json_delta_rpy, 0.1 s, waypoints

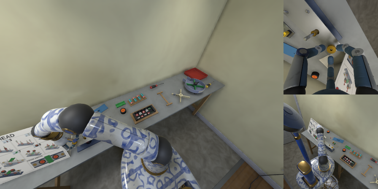R 411 431 105, 5 -5 -100, -31 95 -6, 34, tips 0 -25 146, 22 13 147, -21 12 146. Base. Camera 10 113 805, 59 -32 -74, -48 -88 0

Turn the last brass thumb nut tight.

{"arm": {"position": {"x": 0.1, "y": 0.2, "z": -7.4}, "rotation": {"roll": -1.0, "pitch": 3.2, "yaw": 51.0}, "grip": 0.23, "thumb": {"thumb_x": 0.0, "thumb_y": 0.2, "thumb_z": -0.2}, "index": {"index_x": 0.1, "index_y": 0.1, "index_z": -0.1}, "middle": {"middle_x": -0.3, "middle_y": 0.2, "middle_z": 0.1}}, "base": {"forward": 0.0, "left": -0.4, "turn_left": 0.0}}
